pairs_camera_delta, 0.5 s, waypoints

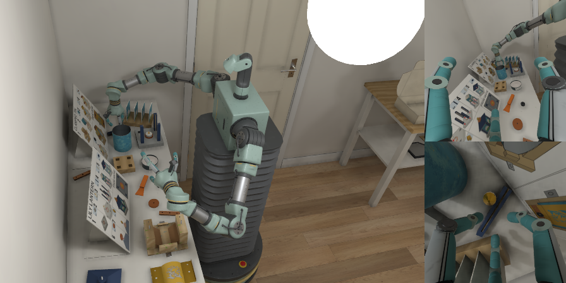R -556 -102 2252, -9 75 65, -54 -58 60, 49, tips 0 -33 146, 29 16 146, -28 16 147. L -229 89 1596, -43 -56 71, 89 -39 23, 142, tips 0 82 147, 71 -41 147, -71 -41 147. Base. Camera 1491, 9 -76 -65

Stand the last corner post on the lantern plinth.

R: position x=-3 y=+32 z=+26 rotation rx=-0.2 ry=+0.1 rz=-0.2 grip=+1 thumb thumb_x=+0 thumb_y=+0 thumb_z=+0 index index_x=+0 index_y=+0 index_z=+0 middle middle_x=+0 middle_y=+0 middle_z=+0 | L: position x=+0 y=+0 z=+0 | base forward=+0 left=+0 turn_left=+0.0
